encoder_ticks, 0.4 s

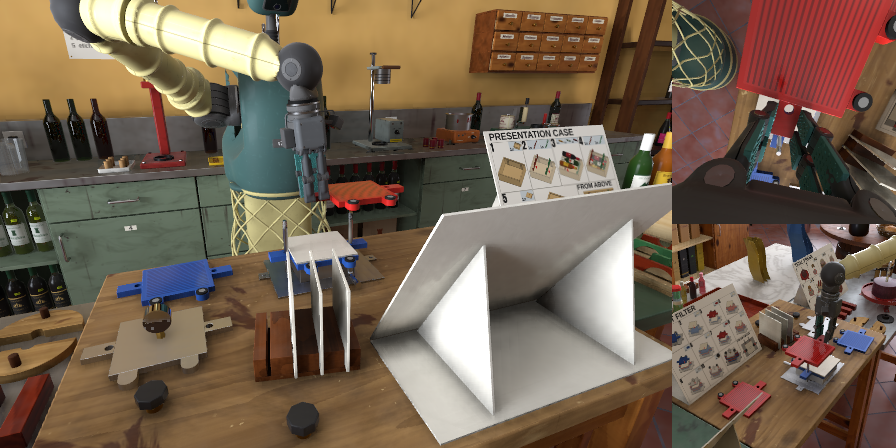R joints 118 25 64 98 117 70 -34, 739 10 177, -1 10 -100, 99 11 0, 28. Torso joints 617. Base. Camera 1468 -117 388, -91 22 -36, 23 97 0
3394,2336,2775,3164,3384,2846,1664,28,617,0,0,2048

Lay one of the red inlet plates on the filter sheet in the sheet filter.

3384,2407,2750,3170,3361,2849,1604,0,617,0,0,2048
